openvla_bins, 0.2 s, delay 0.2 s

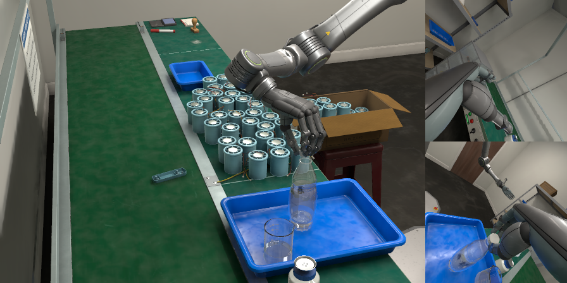R 228 16 1318, 21 96 21, 86 -8 -50, 22, tips 17 33 148, 26 73 150, 4 72 149, -15 65 145, -33 68 130. L 850 185 907, -99 -14 10, 16 -50 85, 114, tips 18 13 147, 25 -124 148, 5 -124 149, -15 -125 145, -33 -123 122. Camera 894, -2 -88 -48

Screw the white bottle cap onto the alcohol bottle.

129 129 127 149 121 139 15 128 128 128 128 128 128 128 128 128 128 128 128 128 128 128 128 128 128 128 128 128 255 128 128 128 128 128 128 128 128 128 128 128 128 128 128 128
